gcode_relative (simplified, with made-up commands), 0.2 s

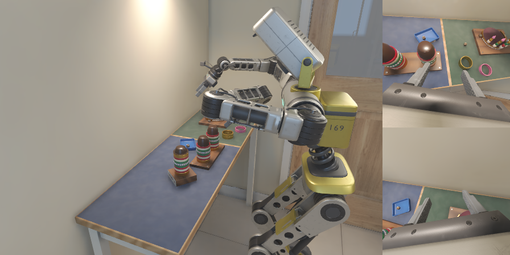R 540 -379 196, 66 13 -74, 21 -98 1, 76. L 315 -113 145, 60 -30 -74, -45 -89 0, 76. Base. Camera 190 1043 640, 24 -88 -41, -97 -25 -3

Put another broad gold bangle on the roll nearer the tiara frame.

T2 G91 G1 X6.9 Y-26.2 Z-9.7 A0.1 B0.4 C-7.8 S75.8
